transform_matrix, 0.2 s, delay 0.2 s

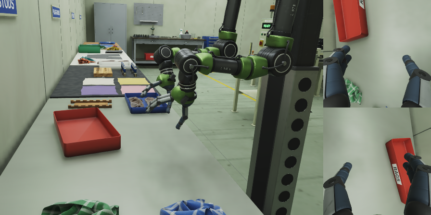R 499 -28 977, 47 54 -70, 83 0 56, 120, tips 0 -69 146, 12 68 146, -12 68 147. L 508 184 978, 51 -31 -81, -85 0 -53, 120, tips 0 69 145, 12 -68 147, -12 -68 147. Base. Camera 735 1167 1316, -20 -94 -29, -98 20 4
right matrix: -0.300 0.828 0.474 0.499 0.845 0.000 0.536 -0.028 0.444 0.561 -0.699 0.977; gripper: 0.120; thumb: 0.000 -0.069 0.146; index: 0.012 0.068 0.146; middle: -0.012 0.068 0.147
left matrix: -0.162 -0.847 0.506 0.508 -0.952 -0.001 -0.306 0.184 0.259 -0.531 -0.806 0.978; gripper: 0.120; thumb: 0.000 0.069 0.145; index: 0.012 -0.068 0.147; middle: -0.012 -0.068 0.147
base: 0.000 0.000 0.000

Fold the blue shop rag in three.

right matrix: -0.300 0.828 0.473 0.500 0.845 0.000 0.535 -0.028 0.443 0.560 -0.700 0.977; thumb: 0.000 -0.068 0.145
left matrix: -0.162 -0.847 0.506 0.509 -0.952 -0.001 -0.306 0.184 0.260 -0.531 -0.806 0.977
base: 0.007 0.121 -0.001
